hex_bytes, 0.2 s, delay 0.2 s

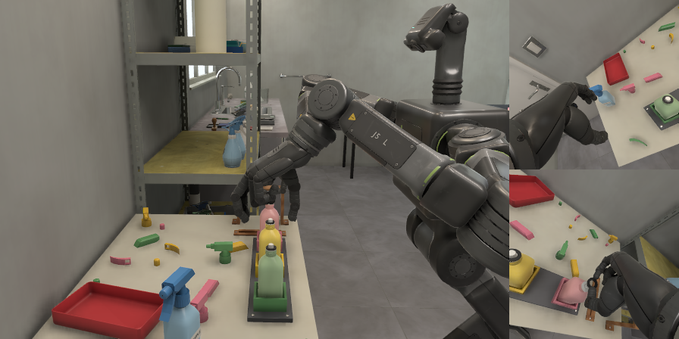R 44 393 1165, -1 100 0, -99 -1 17, 9, tips 17 28 107, 18 61 108, 7 45 65, -10 42 58, -22 41 52. L 26 272 704, 0 100 0, 100 0 -2, 68, tips 15 -5 124, 24 -88 125, 6 -89 125, -10 -40 66, -22 -39 59. Base. Camera 564, 0 26 97, 100 0 0

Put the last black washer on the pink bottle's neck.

7F77FA8A082B80C7FFF088008008008008008008008008008008008008008008008008008008008008004A4800800800800800800800800800800800800800800800800800800
